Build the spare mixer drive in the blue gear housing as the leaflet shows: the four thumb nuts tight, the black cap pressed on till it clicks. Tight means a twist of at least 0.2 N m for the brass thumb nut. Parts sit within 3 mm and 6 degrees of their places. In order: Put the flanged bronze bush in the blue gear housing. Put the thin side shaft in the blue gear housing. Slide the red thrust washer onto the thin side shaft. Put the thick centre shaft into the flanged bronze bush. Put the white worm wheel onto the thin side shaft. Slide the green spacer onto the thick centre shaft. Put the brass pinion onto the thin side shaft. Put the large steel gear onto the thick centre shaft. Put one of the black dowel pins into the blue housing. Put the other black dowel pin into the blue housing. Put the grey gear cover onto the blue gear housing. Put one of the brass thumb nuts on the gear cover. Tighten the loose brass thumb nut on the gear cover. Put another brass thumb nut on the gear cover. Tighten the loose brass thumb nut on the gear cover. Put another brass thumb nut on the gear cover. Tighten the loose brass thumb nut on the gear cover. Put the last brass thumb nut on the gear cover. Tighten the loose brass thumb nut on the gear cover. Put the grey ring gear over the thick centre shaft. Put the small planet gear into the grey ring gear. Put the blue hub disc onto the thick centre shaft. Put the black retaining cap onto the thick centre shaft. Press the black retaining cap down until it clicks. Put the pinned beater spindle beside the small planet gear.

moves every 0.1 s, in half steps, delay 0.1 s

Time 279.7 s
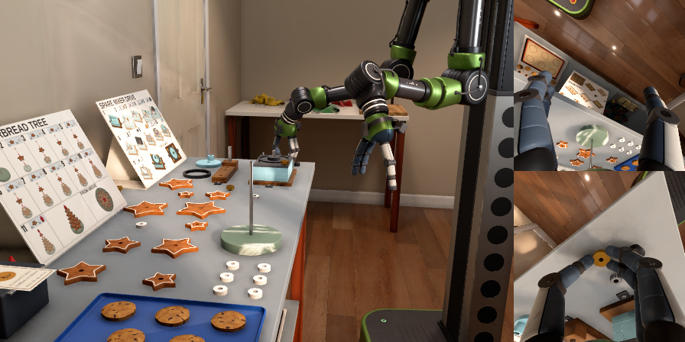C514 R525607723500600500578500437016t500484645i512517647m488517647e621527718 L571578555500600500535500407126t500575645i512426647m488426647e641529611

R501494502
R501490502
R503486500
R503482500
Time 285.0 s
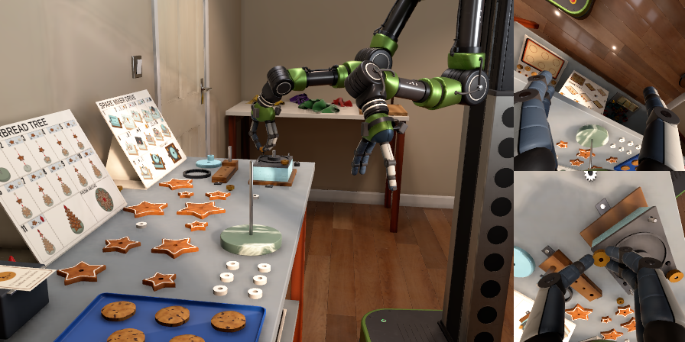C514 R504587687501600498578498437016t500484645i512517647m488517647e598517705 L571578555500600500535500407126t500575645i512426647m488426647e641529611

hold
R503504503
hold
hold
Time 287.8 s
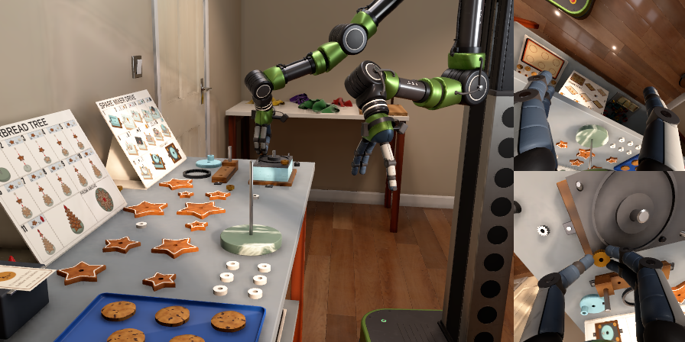C514 R504590687498600499467498406015t500484645i512517646m488517647e574498697 L571578555500600500536500407126t500575645i512426647m488426647e641529612

hold
hold
R501496502500498497500t500504499i500496499m500496499
R501494502500494497500t500501500i500499500m500499500
R500494503497476497500t500498500i500501500m500501500
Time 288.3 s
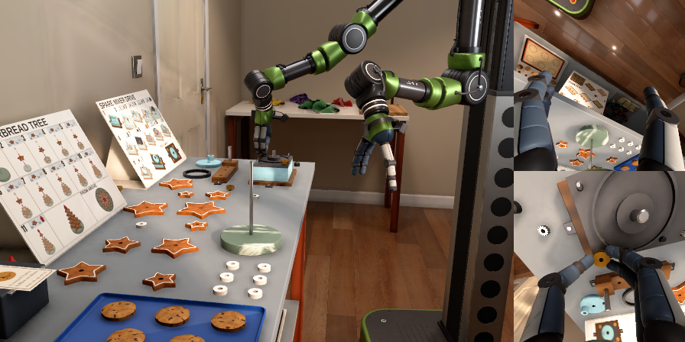C514 R504590687499600499467499406016t500484645i512517646m488517647e574497697 L571578555500600500536500407126t500575645i512426647m488426647e641529612

R501496504493452501500t500497500i500503500m500503500
R500496506483420502500
R499494508473388500500
R498492510468366494500
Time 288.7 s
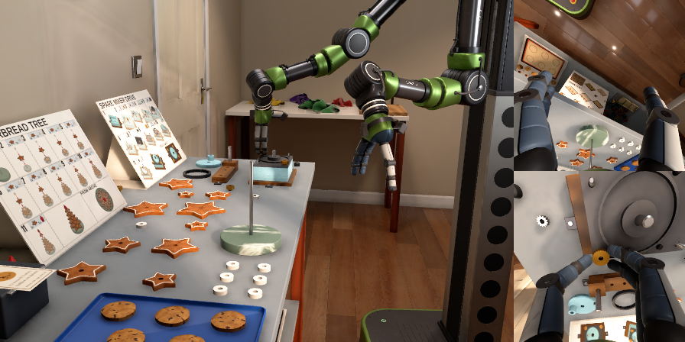C514 R504590687500600496488496401022t500481646i512520647m488519647e579503699 L571578555500600500535500406126t500575645i512426647m488426647e641529612

R495492510467354489500t500499500i500499500
R491494505471348485500
R489496502480346486500t500499500
R490498498488346489500t500499500
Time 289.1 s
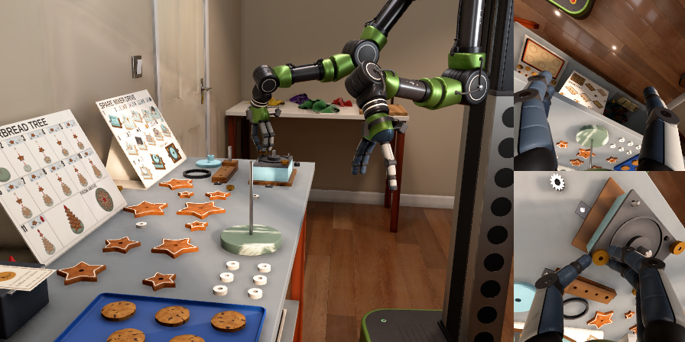C514 R504589688516597482559476423023t500480646i512520647m488520647e587511705 L571578555500600500536500407126t500575645i512426647m488426647e641529612

R493498492493350495500i500501500
R495496494497382500500
R497496497498428504500
hold
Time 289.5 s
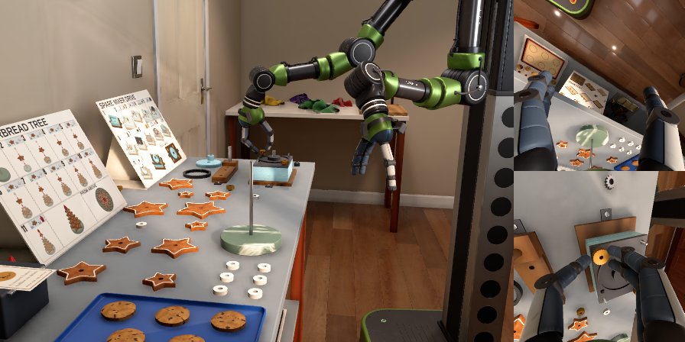C514 R502589687531595497595469491024t500479646i512520647m488520647e584509706 L571578555500600500535500407126t500575645i512426647m488426647e641529612

hold
hold
hold
hold
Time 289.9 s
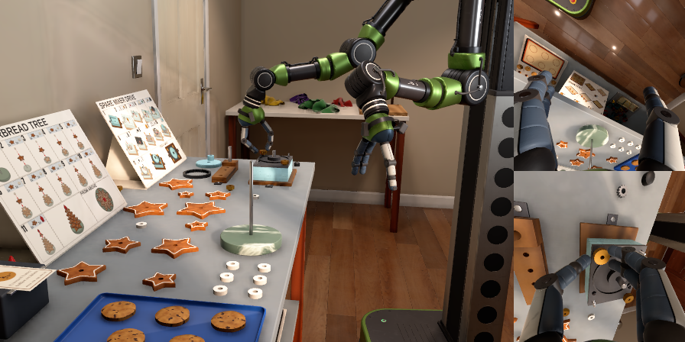C514 R502589687530596501595470505024t500479646i512520647m488520647e585509706 L571578555500600500535500407126t500575645i512426647m488426647e641529612

Rt500505500i500495500m500494500
hold
R504500502t500505500i500495500m500494500
Rt500505500i500495500m500494500
Rt500505500i500495500m500493499
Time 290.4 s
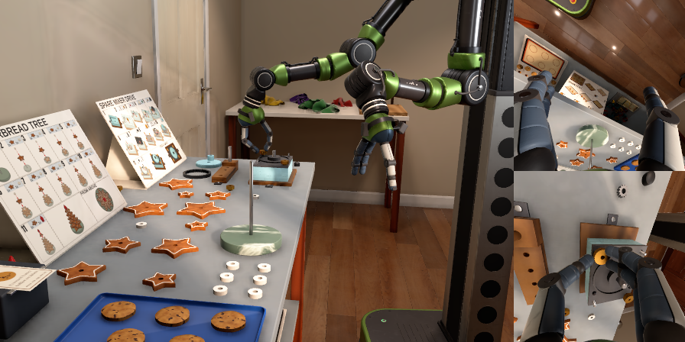C514 R502589687530596501595470505015t500484646i512516647m488516647e585509706 L571578555500600500535500407126t500575645i512426647m488426647e641529612

Rt500501500i500495500m500498499
Ri500494500
Rt500506498i500496498m500494498
Rt500510496i500493497m500491497
Rt500513495i500491496m500488496
R501500502500508500500i500490496
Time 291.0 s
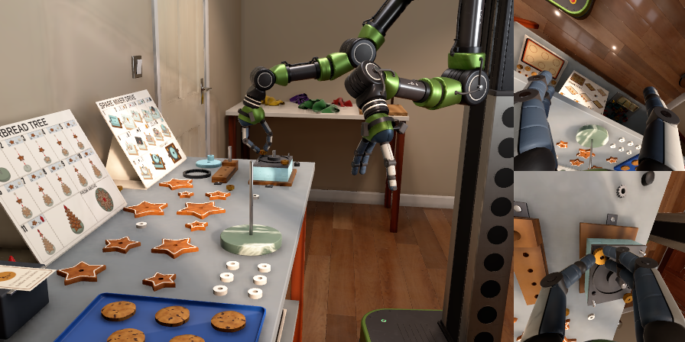C514 R502589687530596501595470505011t500486646i512514647m488515647e585509706 L571578555500600500535500407126t500575645i512426647m488426647e641529611

R501500504500532500500
R504500507500564500500m500487495
R505500512500602500500
R506500513500630500500
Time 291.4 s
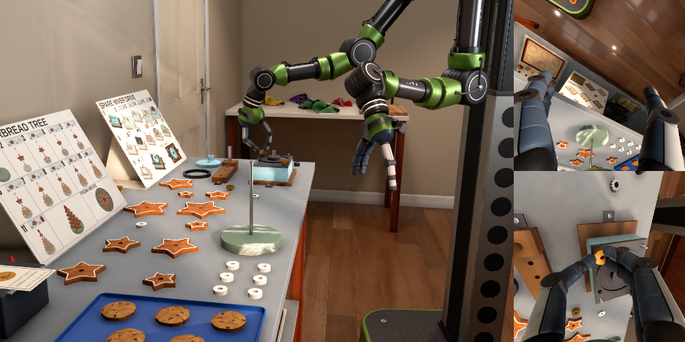C514 R502589687530595495594470485010t500487646i512514647m488515648e584509706 L571578555500600500535500407126t500575645i512426647m488426647e641529611

R509500513500646500500
R512500511503652500500
R514500509503656500500
R514500507503656500500
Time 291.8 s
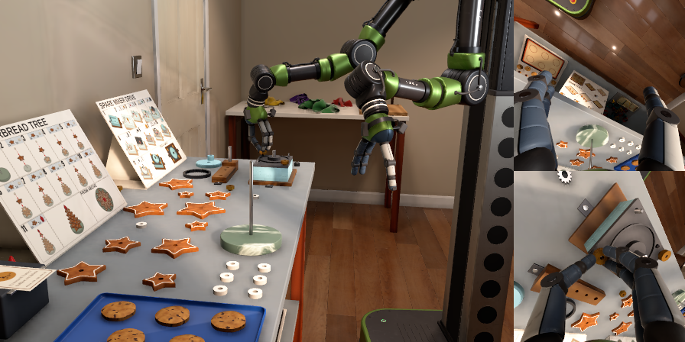C514 R503589688518595474555469422010t500486646i512513647m488514648e586510707 L571578555500600500535500407126t500575645i512426647m488426647e641529612

R514500504503656500500
R514500501502656499500
R514500498502656499500
R513500497502656499500
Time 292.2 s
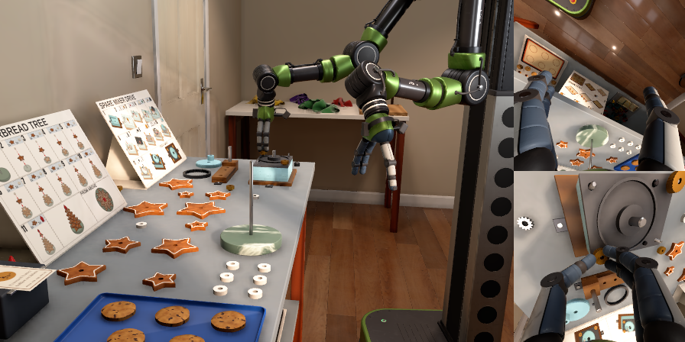C514 R505589688492595470475469408010t500487646i512514647m488514648e588512708 L571578555500600500535500407126t500575645i512426647m488426647e641529612

R510500494502656499500
R509500492500656497500
R505500490499656498500
R502498490499658498500
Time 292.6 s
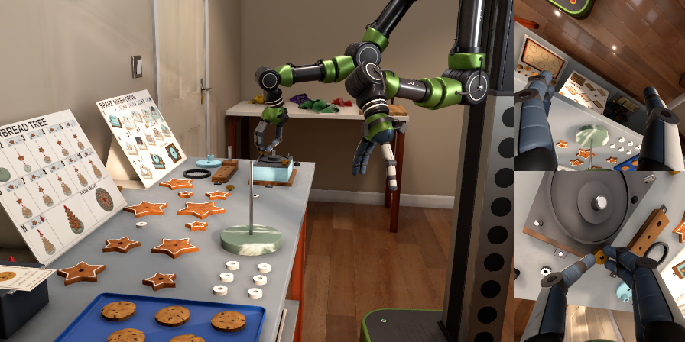C514 R506589687472595488414469460010t500486646i512514647m488514647e589512707 L571578555500600500536500407126t500575645i512426647m488426647e641529611

R499498490499658498500
R498498491499658498500
R495498491497658500500
R493498492497658500500
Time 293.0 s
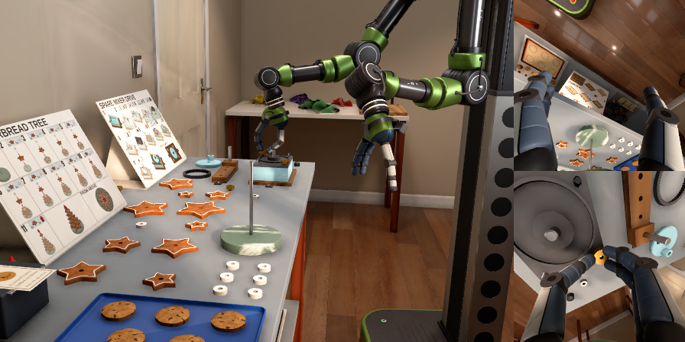C514 R506589686472595514414469540010t500486646i512513647m488514647e588512706 L571579555500600500536500407126t500575645i512426647m488426647e641529611

R492498494496658501500
R490498498496658501500
R490498501497658503500
R489498502497658503500
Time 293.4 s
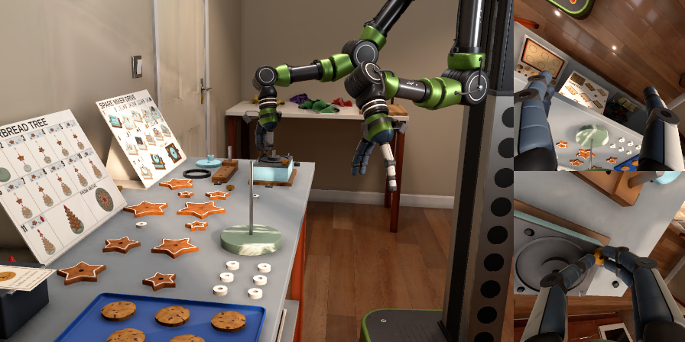C514 R505589685493595530476469592010t500485646i512513647m488513647e586511706 L571579555500600500536500407126t500575645i512426647m488426647e641529611

R488498505498658504500
R490498506498658504500
R491498511500656503500
R492498509500642503500i500493497
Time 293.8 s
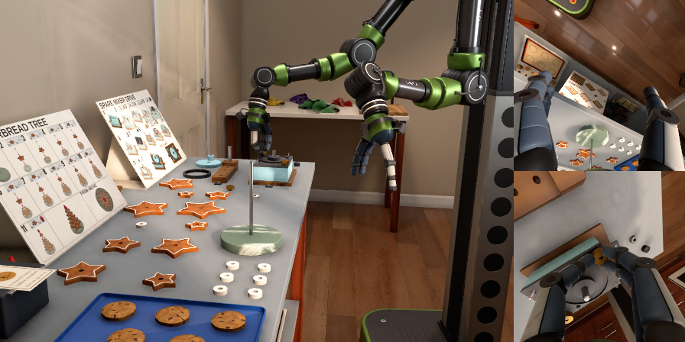C514 R503589685519595525556469577010t500485646i512512647m488513647e585509706 L571579555500600500535500407126t500575645i512426647m488426647e641529612

R494498508498598504500
hold
hold
R500498503501506502500
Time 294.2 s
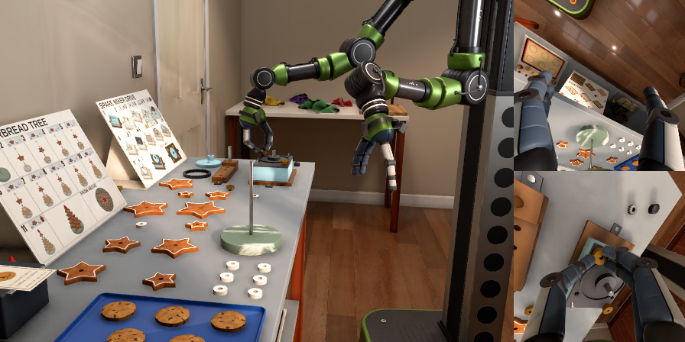C514 R503589686528595512587470539010t500485646i512513647m488514647e584509706 L571578555500600500535500406126t500575645i512426647m488426647e641529612

hold
hold
Rt500511496m500489496
Rt500505498i500496498m500495498
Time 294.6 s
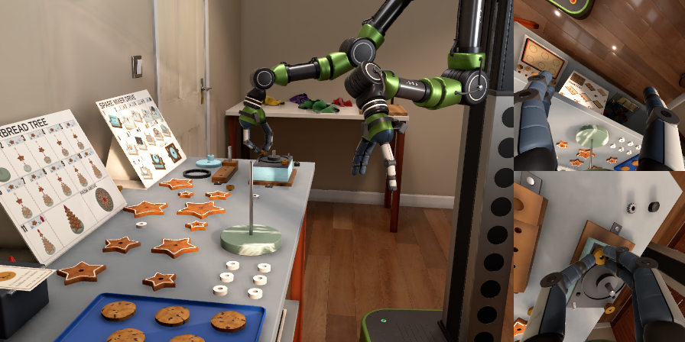C514 R502589686528595512588470537010t500486646i512513647m488514648e584509706 L571578555500600500535500407126t500575645i512426647m488426647e641529612

R503500503t500499500i500500499m500500499
Rt500498500i500502500m500502500
Rt500497500i500503500m500503500
Rt500496500i500504500m500504500
Rt500496500i500504500m500504500
Rt500498500m500503500
hold
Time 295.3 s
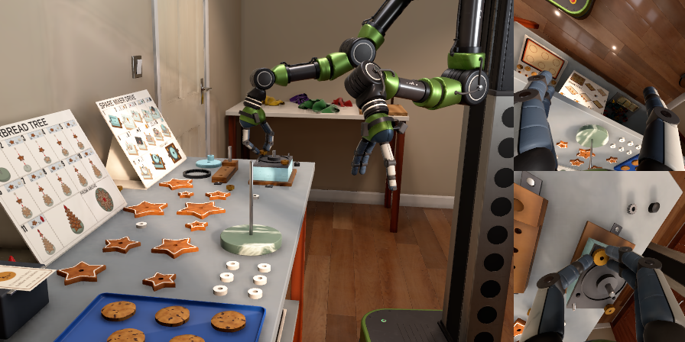C514 R502589686528595512588470537019t500481646i512517647m488518647e584509706 L571578555500600500535500407126t500575645i512426647m488426647e641529612

R502498499500482500500m500500499
R505498496500454500500
R508498493500416500500m500499500
R510498494500382500500i500499500m500499500
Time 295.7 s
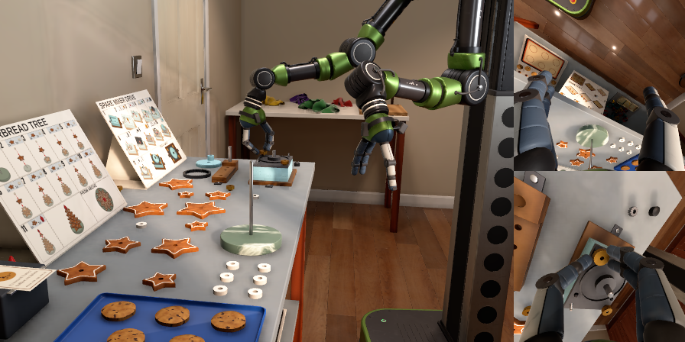C514 R502589686527595515584470545021t500480646i512519647m488519647e584509706 L571578555500600500535500407126t500575645i512426647m488426647e641529612

R510498494498360501500
R512498495497350500500
R513498497497346500500
R514498498497344500500
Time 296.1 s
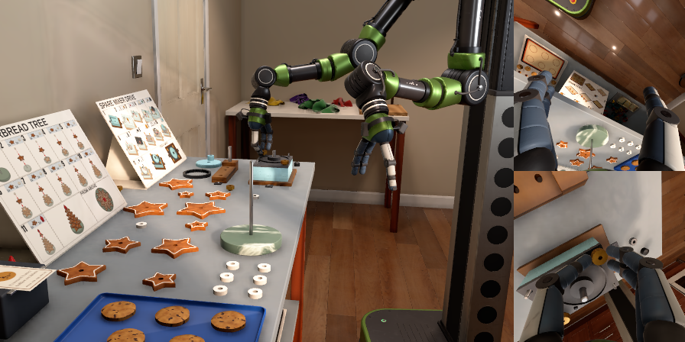C514 R504589686514595528544469584021t500480646i512518647m488518647e586510706 L571578555500600500535500407126t500575645i512426647m488426647e641529612

R514498501497344500500
R514498504499344498500
R512498508499344498500
R511498509499344498500
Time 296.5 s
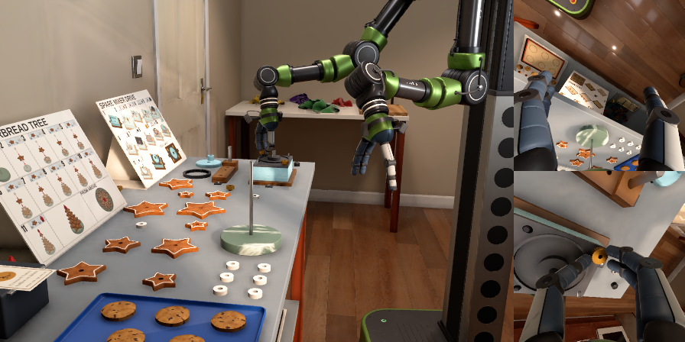C514 R505589686485595527454469584020t500480646i512518647m488518647e588512706 L571578555500600500535500407126t500575645i512426647m488426647e641529612

R509500511500344497500
R508500512500344497500
R505500512500344497500
R503498513500344497500
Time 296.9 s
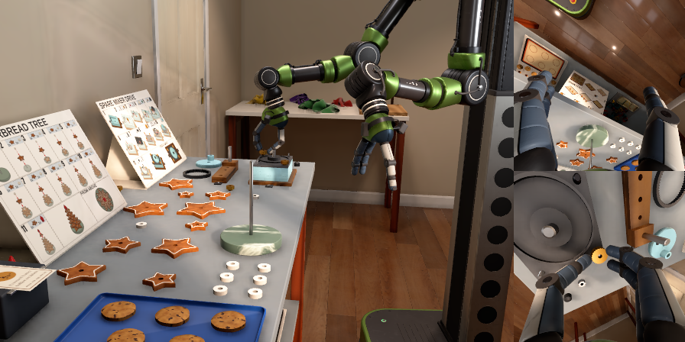C514 R506589687470595509409469529020t500480646i512518647m488518647e588512707 L571578555500600500535500407126t500575645i512426647m488426647e641529612

R501498513502344499500
R499498511502344499500
R495498510502344499500
R494498508502342499500
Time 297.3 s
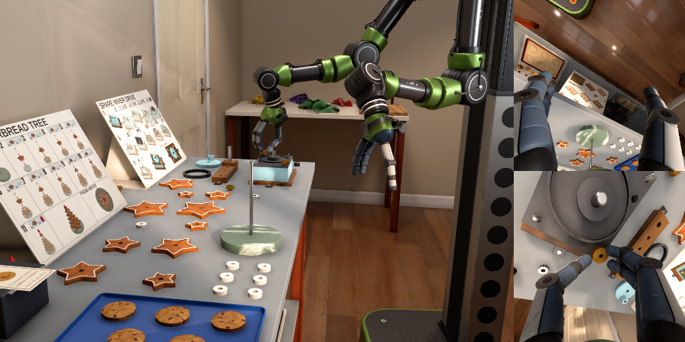C514 R505589688474595483420469449020t500480646i512518647m488518647e588512707 L571578555500600500535500407126t500575645i512426647m488426647e641529611

R492498507503342500500
R493498504501342502500
R491498502501344502500
R492498499501344502500
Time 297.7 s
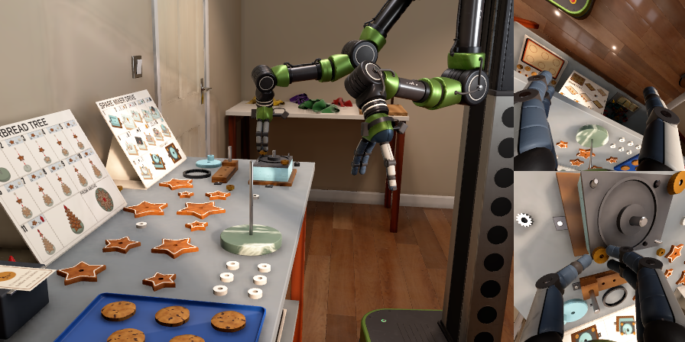C514 R504589688500595469499469405020t500480646i512518647m488518647e586511707 L571578555500600500535500407126t500575645i512426647m488426647e641529612

R492498497501344502500
R492498494501344502500
R493498492501344502500
R495498491500346503500
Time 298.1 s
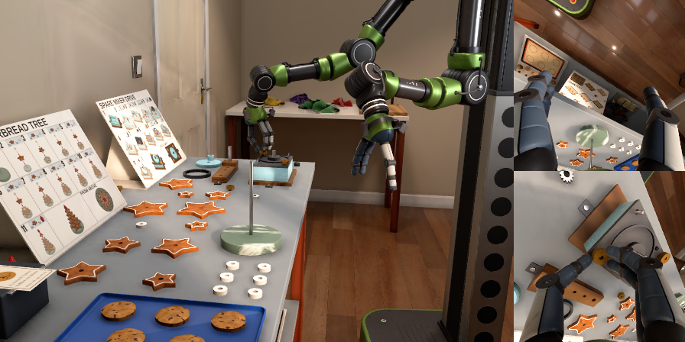C514 R503589688524595480572469438020t500480646i512518647m488518647e585509707 L571578555500600500535500407126t500575645i512426647m488426647e641529612

R498498494500378503500
R499500498500426503500
hold
hold
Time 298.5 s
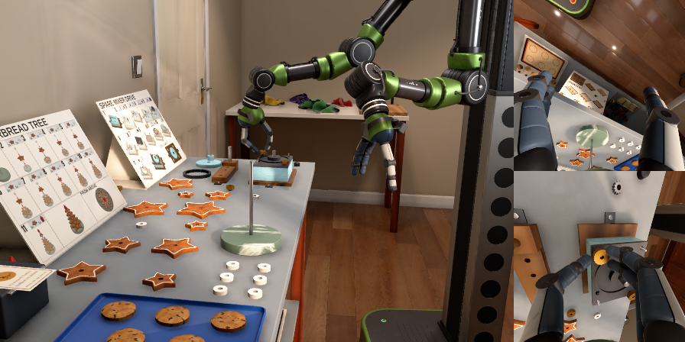C514 R502589687531595501595469500020t500480646i512518647m488518647e584509706 L571578555500600500535500407126t500575645i512426647m488426647e641529612

hold
hold
R503498500
hold
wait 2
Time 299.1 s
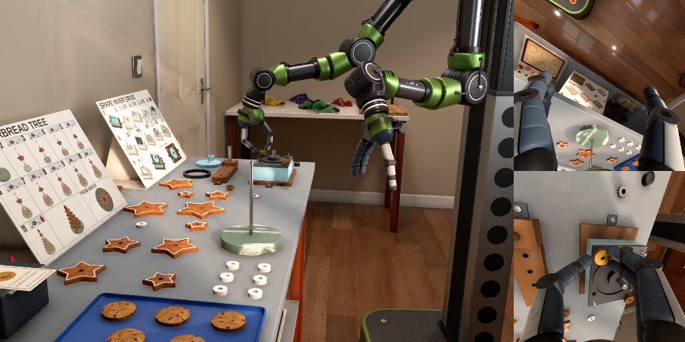C514 R502589687530595502595470505020t500480646i512518647m488518647e584509706 L571578555500600500535500407126t500575645i512426647m488426647e641529612

R503498500
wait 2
Rt500506500i500494500m500495500
hold
Rt500506500i500494500m500495500
Rt500506500i500493500m500494500
Rt500501499i500492499
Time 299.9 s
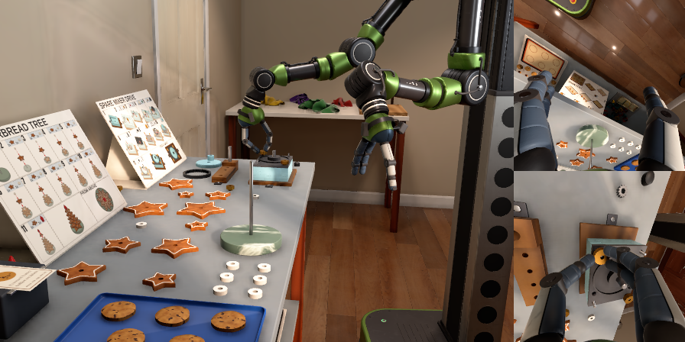C514 R502589687530595502595470505012t500485646i512514648m488515647e584509706 L571578555500600500535500407126t500575645i512426647m488426647e641529612

Rt500504498i500495498m500497499
Rt500509496i500492496m500494497
Rt500513495i500490495m500491496
R501500502498508501500i500489495m500490496
R504500505498532501500i500488495
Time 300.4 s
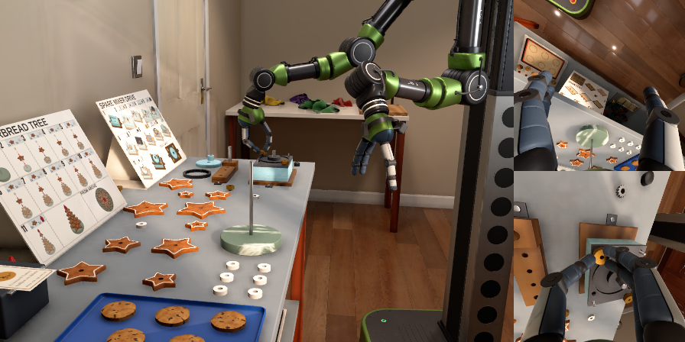C514 R502589687530595502595470505010t500486646i512514648m488514647e584509706 L571578555500600500535500407126t500575645i512426647m488426647e641529611

R504500507500564500500
R506500510500602500500
R508500512501630502500
R511500512501646502500
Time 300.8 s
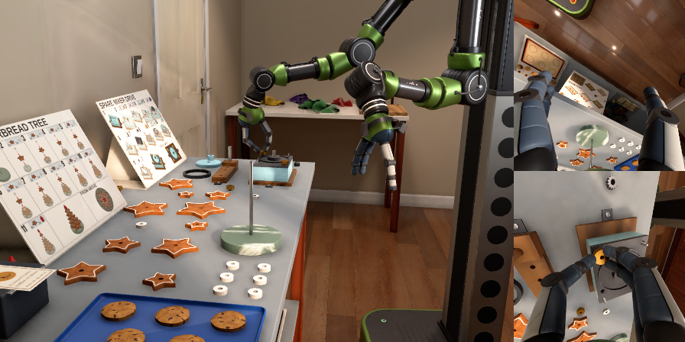C514 R502589687530595493592469478010t500487646i512514648m488514647e584509706 L571578555500600500535500407126t500575645i512426647m488426647e641529612

R512500511501654502500
R514500509503656500500
R515500505503656500500
R515500502502656499500
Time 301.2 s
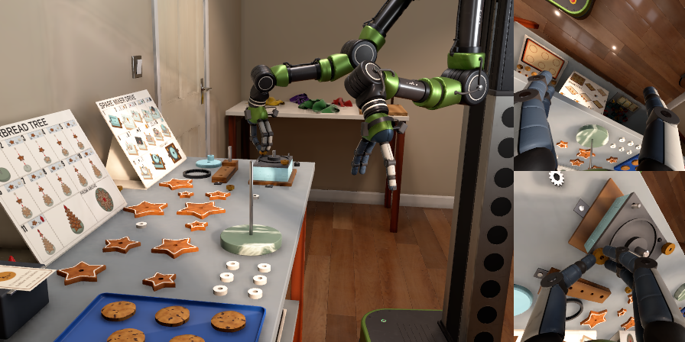C514 R503589688514595473546469417010t500486646i512513648m488514647e586511707 L571578555500600500535500407126t500575645i512426647m488426647e641529612

R516500500502656499500
R514500498502658499500
R514498495502658499500
R512498492500656497500
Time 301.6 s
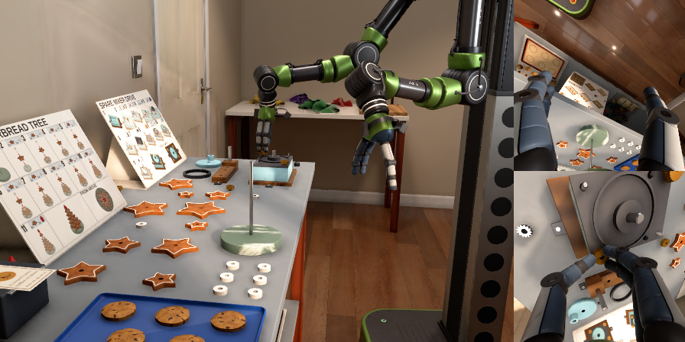C514 R505589688488595471465469411010t500486646i512513648m488514647e588512708 L571578555500600500535500407126t500575645i512426647m488426647e641529612

R509498492500656497500
R506498489500656497500
R504498489500656497500
R501498489499656498500
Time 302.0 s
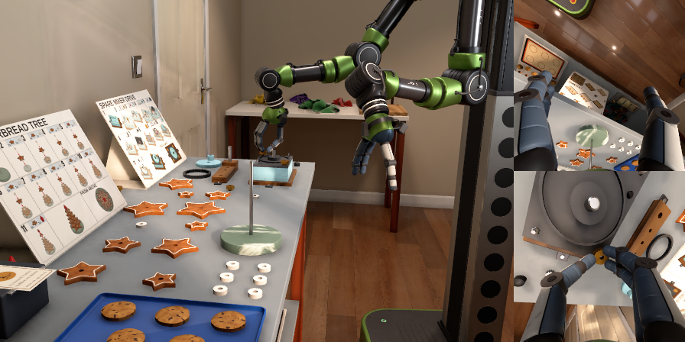C514 R506589687470595491410469470010t500486646i512513648m488514647e589512707 L571578555500600500536500407126t500575645i512426647m488426647e641529611

R499498490497656500500
R496498490497658500500
R495498491497658500500
R492498494497658500500
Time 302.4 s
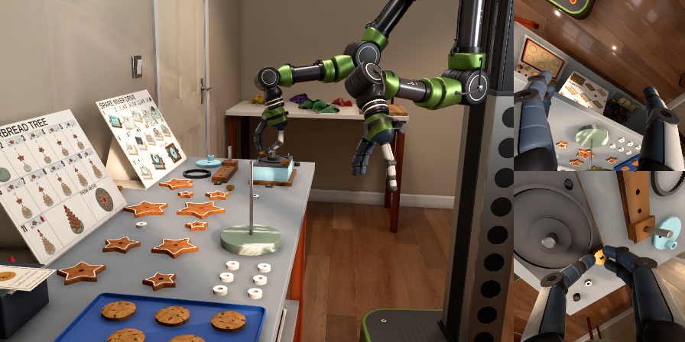C514 R506589686474595517419469549010t500486646i512513648m488514647e588512706 L571578555500600500536500407126t500575645i512426647m488426647e641529611

R492498497496658501500
R490498498497658503500
R490498501497658503500
R491498505497658503500
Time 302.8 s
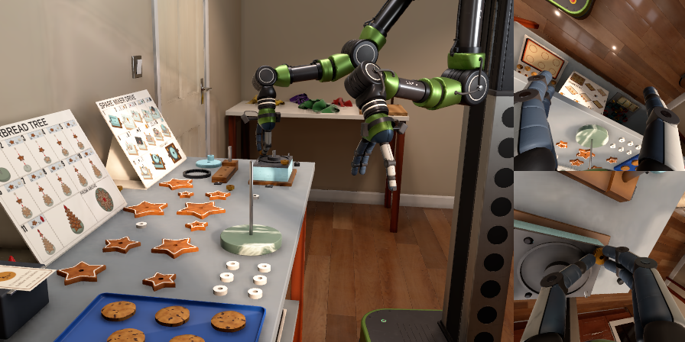C514 R504589685496595531486469594010t500486646i512513648m488514647e586510705 L571579555500600500536500407126t500575645i512426647m488426647e641529611

R491498508497656503500
R492498509500656503500i500490496
R494498508500642503500
R495498507500598503500
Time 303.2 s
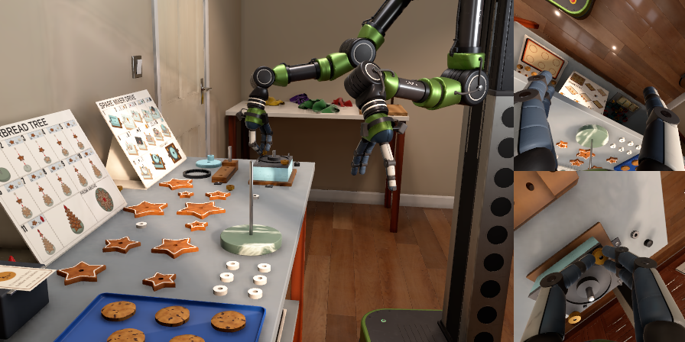C514 R503589686521595523563469571010t500485646i512512647m488513647e584509706 L571578555500600500535500407126t500575645i512426647m488426647e641529612

hold
R500498503500520503500
R501498502
hold
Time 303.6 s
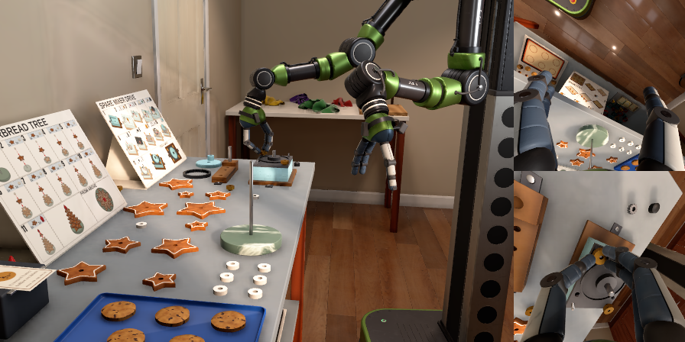C514 R503589686528595512587470538010t500486646i512513648m488514647e584509706 L571578555500600500535500406126t500575645i512426647m488426647e641529612

hold
Rt500511495i500491496m500491496
Rt500505498i500496498m500496498
Rt500499500i500501500m500501500
Rt500498500i500501500m500501500
Rt500497500i500503500m500503500
Rt500496500i500504500m500504500
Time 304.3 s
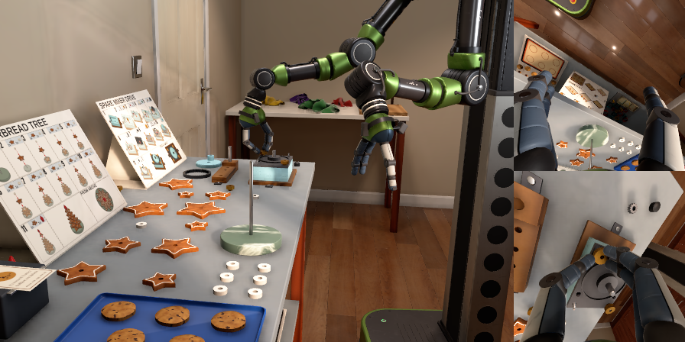C514 R502589686528595512588470538013t500484646i512514648m488515647e584509706 L571578555500600500535500407126t500575645i512426647m488426647e641529612

Rt500496500i500505500
Rt500498500i500503499
Ri500501499m500500499
R503500500500482500500
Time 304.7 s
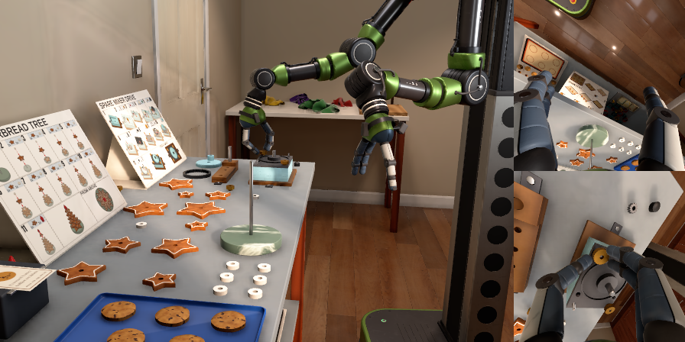C514 R503589686528595512588470538021t500481646i512519647m488519647e584509706 L571578555500600500535500407126t500575645i512426647m488426647e641529612

R506500498500454500500
R509498495500416500500
R510498494500382500500
R512498492498360501500
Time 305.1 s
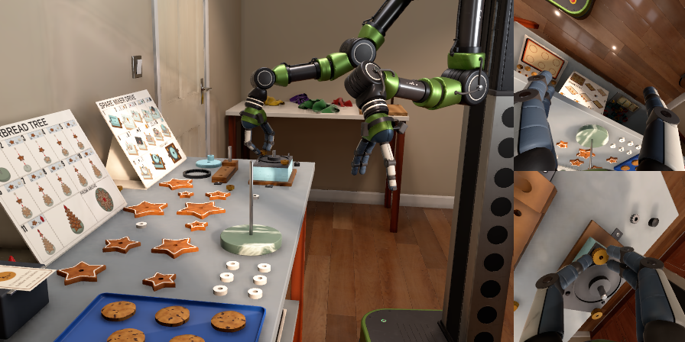C514 R503589686523595520573469561020t500481646i512518647m488518646e585509706 L571578555500600500535500407126t500575645i512426647m488426647e641529612

R510498494498350501500
R513498497497346500500
R514498498499344498500
R514500501499344498500
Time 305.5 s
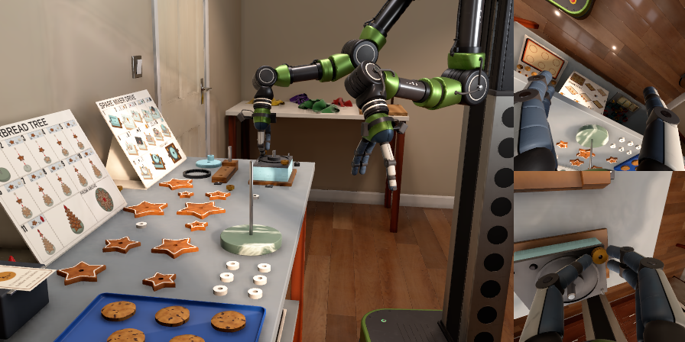C514 R504589685501595531505469595020t500481646i512518647m488518646e586510706 L571578555500600500535500407126t500575645i512426647m488426647e641529612

R514500504499344498500
R512500508499344498500
R511498509499344498500
R509498511499344498500
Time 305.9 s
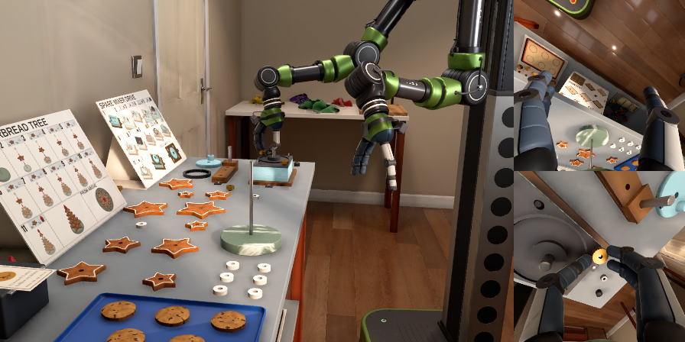C514 R505589686477595521430469564020t500481645i512518647m488518646e588512706 L571578555500600500535500407126t500575645i512426647m488426647e641529612

R508498512500344497500
R505500512500344497500
R503498513500344497500
R501498513502344499500
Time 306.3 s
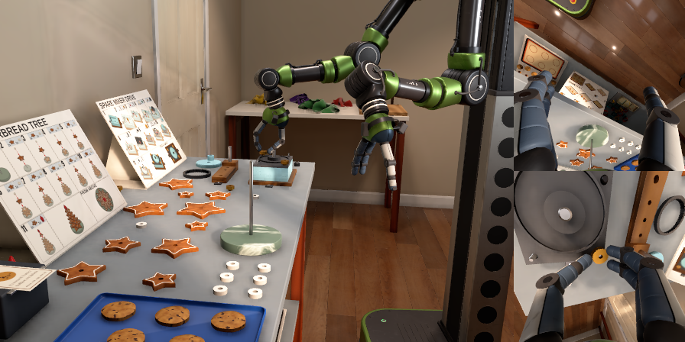C514 R506589687469595496406469487020t500481645i512518647m488518646e589512707 L571578555500600500535500407126t500575645i512426647m488426647e641529611

R498498513502344499500
R495498510502344499500
R494498508502344499500
R492498507503342500500
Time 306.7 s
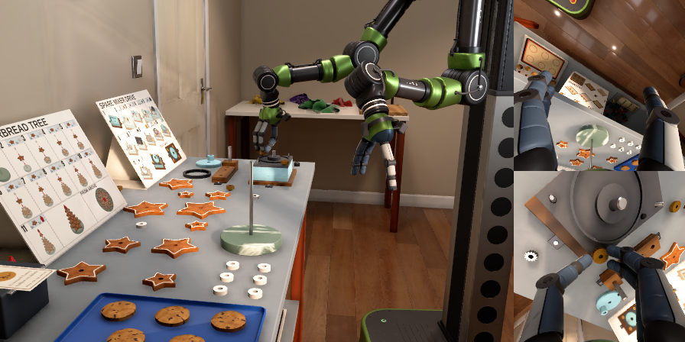C514 R505589688484595474449469420020t500481645i512518647m488518646e588512707 L571578555500600500535500407126t500575645i512426647m488426647e641529612

R493498504503342500500
R491498502501342502500
R492498499501344502500
R492498497501344502500
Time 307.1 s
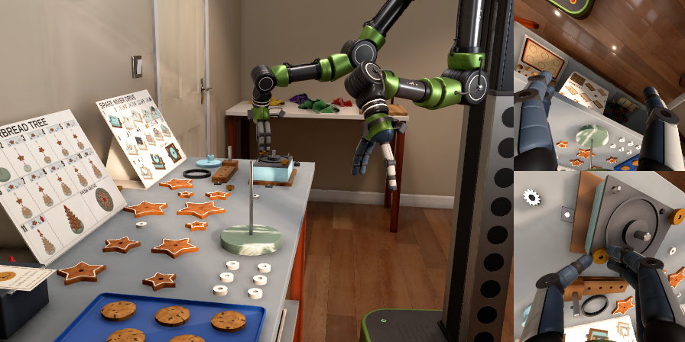C514 R504589688510595471530469410020t500481645i512518647m488518646e586510707 L571578555500600500535500407126t500575645i512426647m488426647e641529612

R493498495501344502500
R493498492500344503500
R495498491500346503500
R496500493500380503500
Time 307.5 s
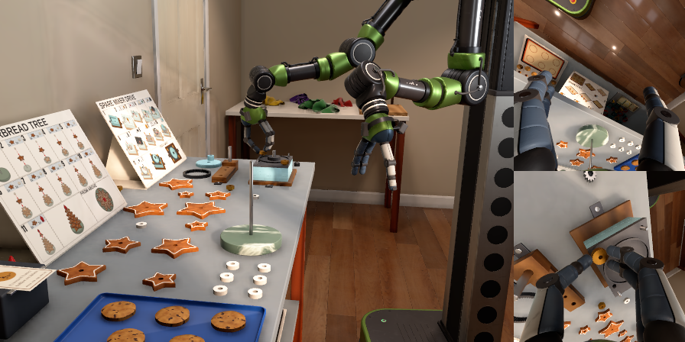C514 R503589687529595489588469465020t500481645i512518647m488518646e584509706 L571578555500600500535500407126t500575645i512426647m488426647e641529612

R497500497500426503500
hold
R503498503
hold
